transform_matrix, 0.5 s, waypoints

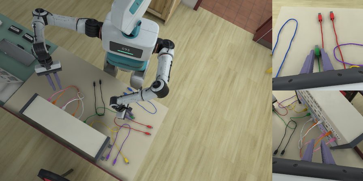R 445 -344 1029, 42 27 -87, 55 -84 0, 24. L 445 144 800, 2 50 -87, 100 -4 0, 24. Base. Camera 786 82 2099, -39 4 -92, -22 97 13
right matrix: 0.726 0.547 0.417 0.445 0.472 -0.837 0.275 -0.344 0.499 -0.003 -0.867 1.029; gripper: 0.024
left matrix: 0.032 0.999 0.019 0.445 0.867 -0.038 0.497 0.144 0.497 0.001 -0.868 0.800; gripper: 0.024
base: 0.000 0.000 0.000

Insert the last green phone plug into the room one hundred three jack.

right matrix: 0.727 0.547 0.416 0.445 0.473 -0.837 0.275 -0.344 0.499 -0.003 -0.867 1.029
left matrix: 0.034 0.999 0.019 0.446 0.867 -0.039 0.497 0.143 0.497 0.000 -0.868 0.812; gripper: 0.000
